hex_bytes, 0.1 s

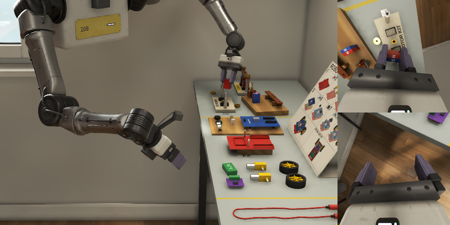R 4 651 1384, 51 74 44, 61 5 -79, 94. L 254 625 2093, -21 88 -42, -90 0 44, 29. Base. Camera 1557, 0 35 94, 100 0 0

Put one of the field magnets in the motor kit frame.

8008008008008008000007EF82C81986D7FF72BFFD800800800
